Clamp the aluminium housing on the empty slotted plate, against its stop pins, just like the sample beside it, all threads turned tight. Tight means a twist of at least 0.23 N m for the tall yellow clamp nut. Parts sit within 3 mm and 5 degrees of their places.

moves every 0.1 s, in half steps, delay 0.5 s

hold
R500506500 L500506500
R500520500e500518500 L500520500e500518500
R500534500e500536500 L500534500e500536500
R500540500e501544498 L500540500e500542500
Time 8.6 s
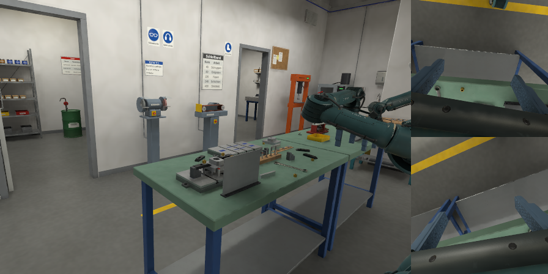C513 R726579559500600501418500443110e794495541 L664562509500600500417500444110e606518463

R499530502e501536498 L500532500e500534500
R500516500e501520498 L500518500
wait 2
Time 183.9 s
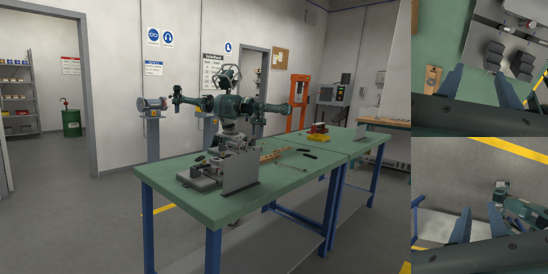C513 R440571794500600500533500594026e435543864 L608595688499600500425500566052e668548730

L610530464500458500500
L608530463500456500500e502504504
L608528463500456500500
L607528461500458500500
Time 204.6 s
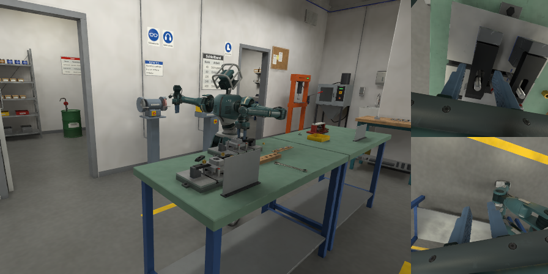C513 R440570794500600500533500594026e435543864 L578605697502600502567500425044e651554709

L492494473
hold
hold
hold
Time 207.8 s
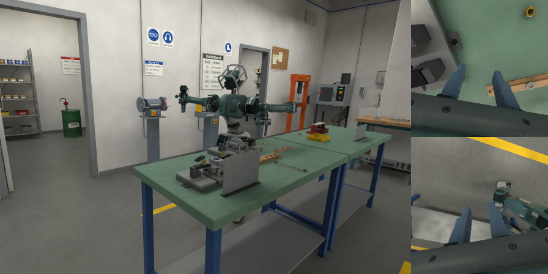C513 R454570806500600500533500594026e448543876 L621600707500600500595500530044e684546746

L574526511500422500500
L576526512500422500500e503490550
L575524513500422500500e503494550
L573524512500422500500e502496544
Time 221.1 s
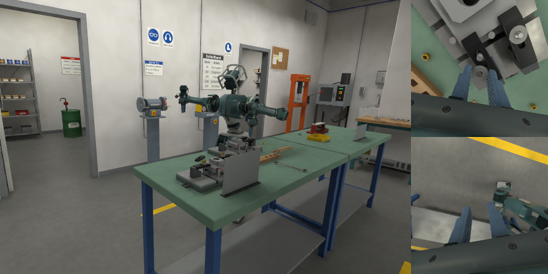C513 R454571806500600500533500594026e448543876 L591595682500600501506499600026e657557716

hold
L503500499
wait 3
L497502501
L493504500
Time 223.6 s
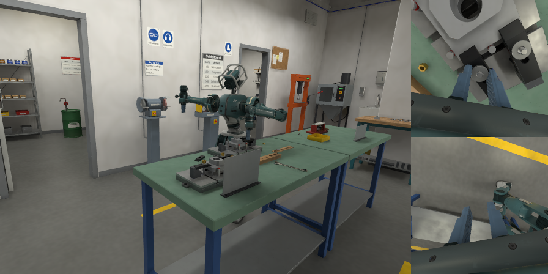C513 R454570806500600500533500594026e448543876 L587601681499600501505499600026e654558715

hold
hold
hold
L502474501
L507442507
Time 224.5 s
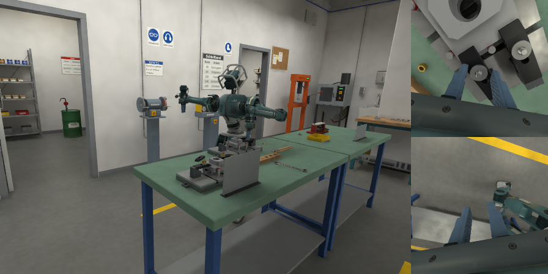C513 R454571806500600500533500594026e448543876 L587602681499600501505499600038e654558714

L560464583
L544476560501504498500
L522488531
hold
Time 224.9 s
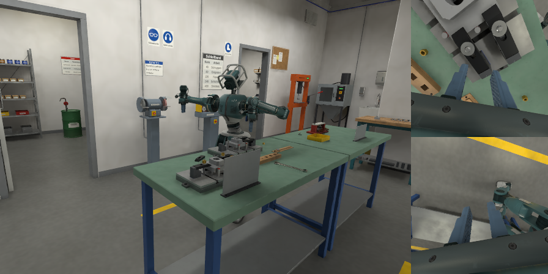C513 R454571806500600500533500594026e448543876 L592587688499600500507500600038e658554717

hold
L500500500
hold
B501498504
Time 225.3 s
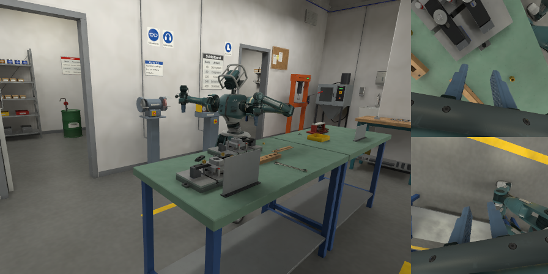C513 R454570806500600500533500594026e448543876 L605578705500600499511501599038e671550728

B504495510
B506492518
B508488526
B510485533
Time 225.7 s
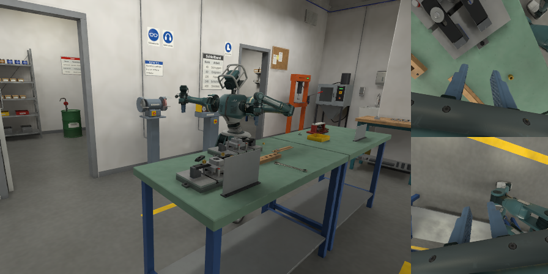C513 R454570806500600500533500594026e448543876 L605578705500600500511500599038e672549729

B513482540
B516479547
B518477553
B519474558
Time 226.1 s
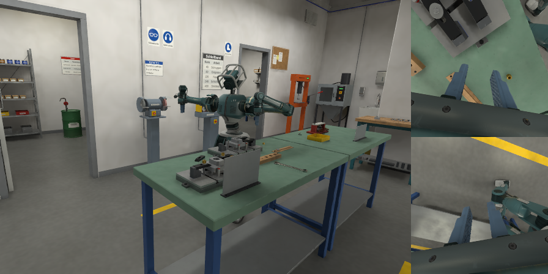C513 R451571801500600500530500595026e445543872 L607578706500600500507500600038e672549731

B521472564
B523469569
B525468573
B526467577
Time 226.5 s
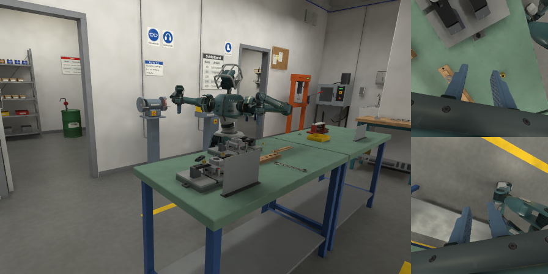C513 R445570786500600500518500598026e431543856 L611578711500600500495500600038e673549743

B527466580
B528464583
B529463585
B529463585
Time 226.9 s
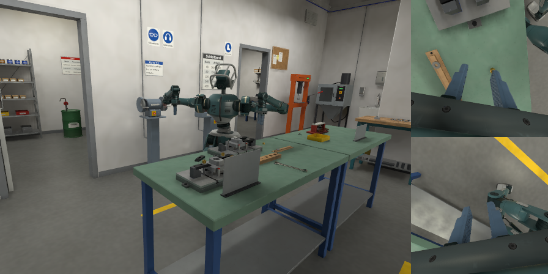C513 R439570760500600500498500600026e412543828 L617578719500600500476500597038e671549761

B529463585
B529463586
B529463585
B529464583
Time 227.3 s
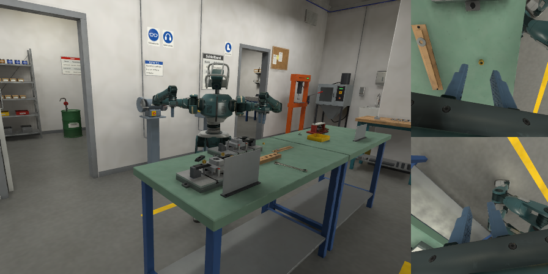C513 R439570727500600500474500597026e397543788 L621578730500600500453500588038e665549783

B528465581
B527466578
B525468574
B523470570
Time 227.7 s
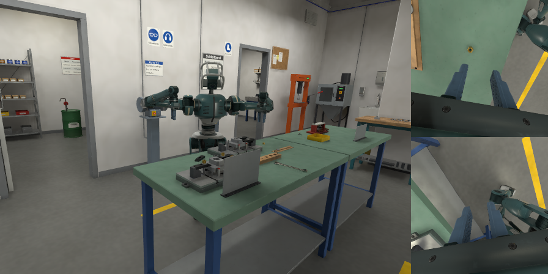C513 R448570694500600500451500587026e392543742 L623578742500600500433500574038e652549805

B521471566
B520474559
B518476554
B516479548
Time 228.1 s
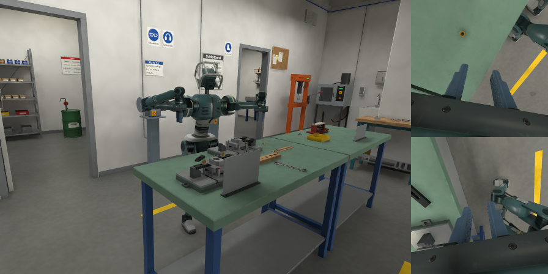C513 R463571665500600500432500573026e398543698 L622578753500600500417500556038e635549822

B513481542
B511484535
B509488528
B506491519
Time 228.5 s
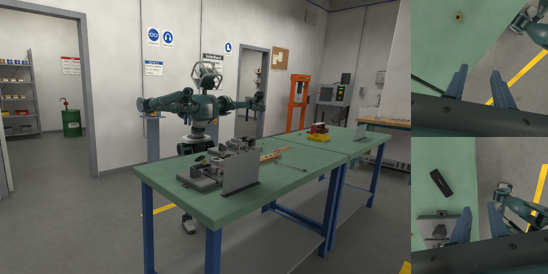C513 R480571646500600500419500559026e410543664 L620578763500600500408500539038e618549832

B504494512
hold
hold
hold
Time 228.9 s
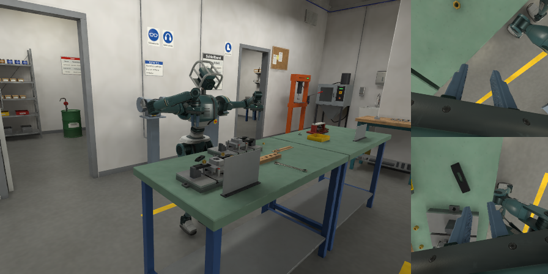C513 R492571636500600500413500549026e421543644 L617578768500600500404500528038e607549837

hold
hold
R502524494500500500526
R505550489500502500500
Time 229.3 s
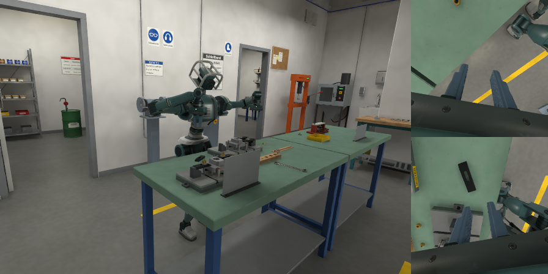C513 R495571633500600500411500546026e426543637 L616578769500600500403500525038e603549838

R509580482
R513602477500502500500
R512614474499504502500
R513616473497504501500
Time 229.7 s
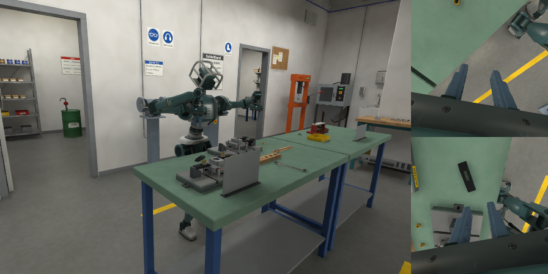C513 R495571633500600500411500546027e425543638 L616578769500600500403500525038e603549838

R515612474498504499500
R513606477
R509586479498502499500
R507560486
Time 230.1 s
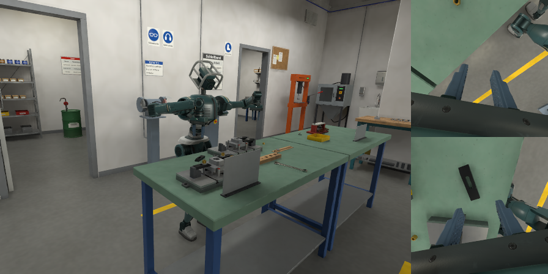C513 R497589629500600500412500548052e424546638 L616578769500600500403500525038e603549838

R504530493
R501510498
hold
R500500500500502500500
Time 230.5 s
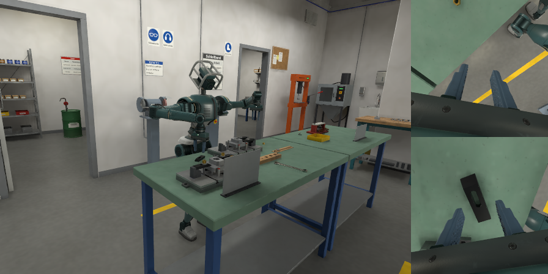C513 R500610624499600500413499550052e426549637 L616578769500600500403500525038e603549838

hold
hold
R502508504500492500500
R503516509500484500500
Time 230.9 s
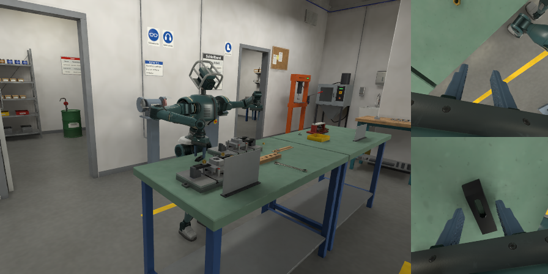C513 R500619622499600499413500550052e428550636 L616578769500600500403500525038e603549838

R505520511500482500500
R503518509500486500500
R501510506498490499500
hold
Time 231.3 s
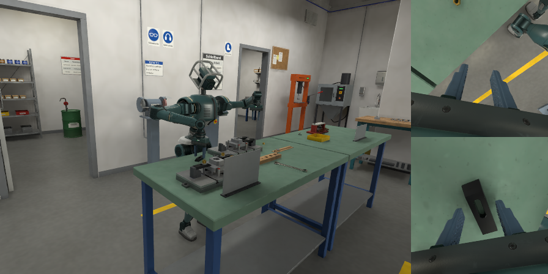C513 R500619622499600499414500551052e428550636 L616578769500600500403500525038e603549838

R500500500500500500500
R500500500500502500460
R500500500500500500460
R500500500500500500460
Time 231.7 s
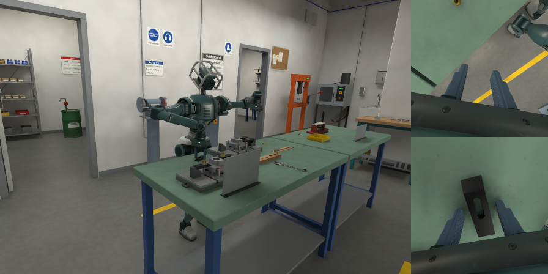C513 R501622624500600499408500540052e429550635 L616578769500600500403500525038e603549838

R500500500500500500460
R500500500500500500466
hold
hold
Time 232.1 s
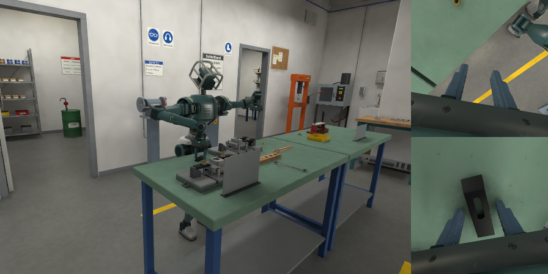C513 R501623624500600498408501540048e429551635 L616578769500600500403500525038e603549838

hold
R500474500
R500442500
R503406499500496500500e492480504 Le500502500
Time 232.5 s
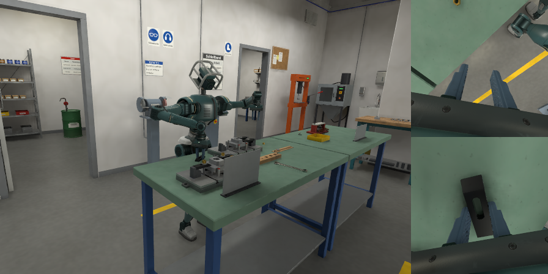C513 R501623624500600498408501539029e429551635 L616578769500600500403500525038e603549838

R507386504500490500500
R520390513500470500500
R532410524501446503500
R544446531501424503500
R551476536502414501500
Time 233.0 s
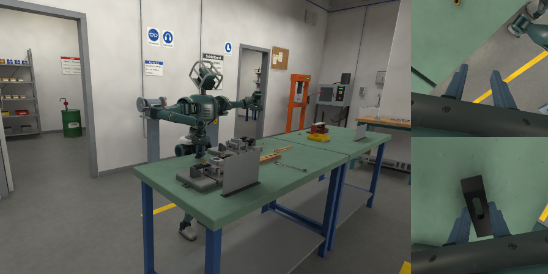C513 R501615624500600498408501539029e428550636 L616578769500600500403500525038e603549838

R553494540502408501500e554480480
R555498541500406500500e557476482
R555500541500406500500
R553500540502408501500
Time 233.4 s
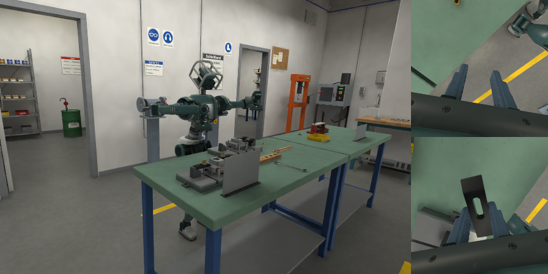C513 R506594628499600498401500512029e431545634 L616578769500600500403500525038e603549838

R553498540502408501500
R553498540503406499500
R553498540503406499500
R554498538500408500500e563488496
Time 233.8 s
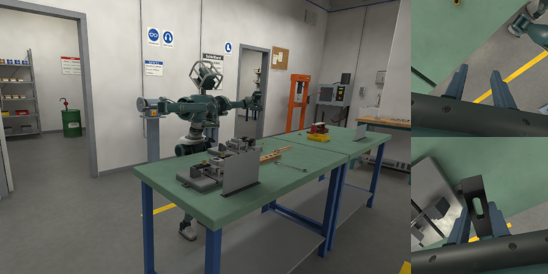C513 R518592636499600498415499447029e442541630 L616578769500600500403500525038e603550838

R555498541500408500500e569486500
R555498541502408501500e568492502
R550500537502412501500e560496504
R546502532500420500500
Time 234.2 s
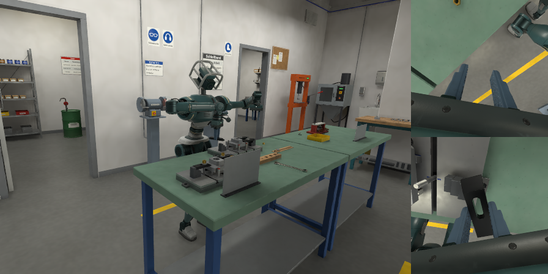C513 R529593644499600499468499405029e455539627 L616578769500600500403500525038e603550838

R532508524501442498500
R519514515501466498500
R508512505500484500500
hold
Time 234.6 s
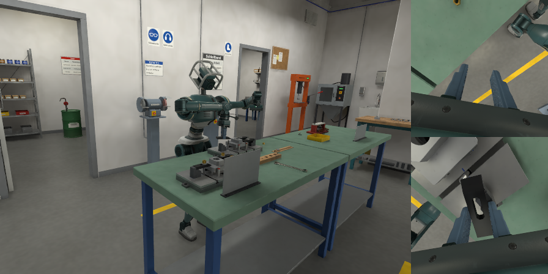C513 R541593652499600499535500406029e470537626 L616578769500600500403500525038e603550838

R500500500500500500500
hold
hold
R498498499501502498500
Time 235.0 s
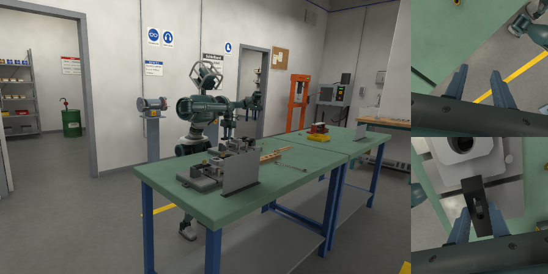C513 R547595657500600499567500425029e478538627 L616578769500600500403500525038e603550838

R498498499502504497500
R498502499
R500508500
R500510500
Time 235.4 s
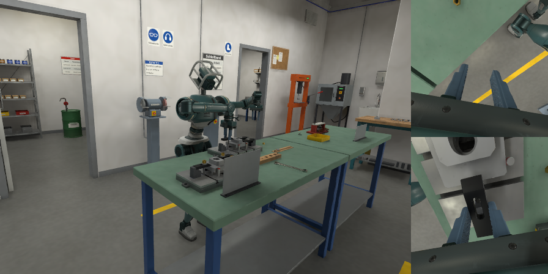C513 R548595657500600499567500426029e479539627 L616578769500600500403500525038e603550838

R500510500
R499510502
R499510502
R500510500
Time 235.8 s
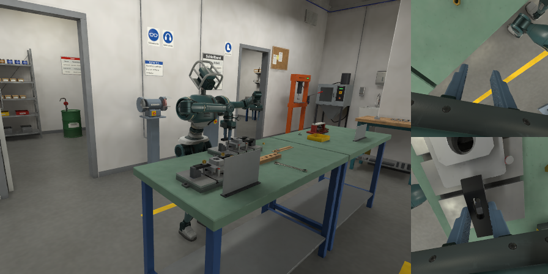C513 R547596656501600500566499425029e478539627 L616578769500600500403500525038e603550838

R500510500
R498510499
R497510498
R497510498
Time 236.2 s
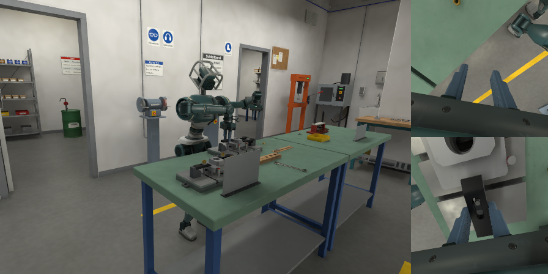C513 R547598656501600500566499425029e478540627 L616578769500600500403500525038e603550838

R498510499
R500508500
R500504500
R500504500500500500500
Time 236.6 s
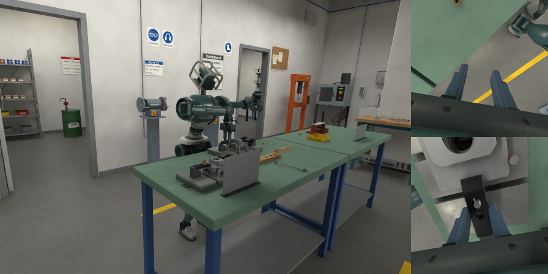C513 R547601656501600500566499425029e478541626 L616578769500600500403500525038e603550838

hold
R500498500
hold
hold
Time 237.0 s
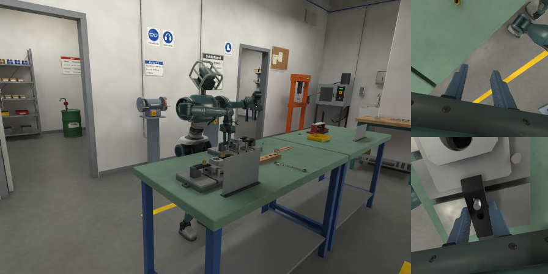C513 R547603656501600500566499425029e477542626 L616578769500600500403500525038e603550838

hold
hold
hold
R500500500500500500515
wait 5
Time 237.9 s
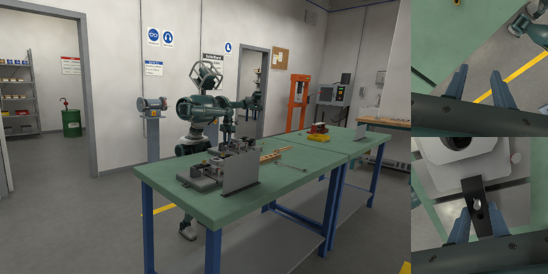C513 R547603656501600500566499425029e477542626 L616578769500600500403500525038e603550838

R500478500 L510510478500504500508
R498452499 L520524451500510500500
R487428491500506500500 L534538422500516500500
R468422484500510500500 L542548403500520500500
R439436472500518500500 L544552393500522500500e550528399
